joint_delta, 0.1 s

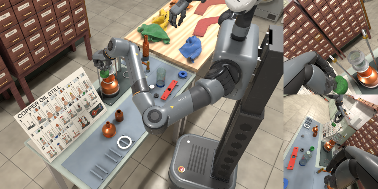R joints 51 145 -44 144 156 -42 -43, 365 -296 1119, 0 0 -100, 67 74 0, 9, tips 17 34 123, 25 60 124, 6 59 125, -13 40 67. L joints 52 59 -40 114 53 -74 44, 627 147 1094, 7 -2 -100, -96 27 -7, 2, tips 16 -35 123, 24 -57 125, 6 -51 123, -14 -43 56. Torso joints 685. Base. Camera 141 992 1956, 22 -63 -74, -95 -32 0

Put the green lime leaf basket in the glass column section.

R500499499499500500499499t500499500i500501500m500500500r500500499 L568431470459490462519498t502491497i499509497m500501499r500501500 B500500500
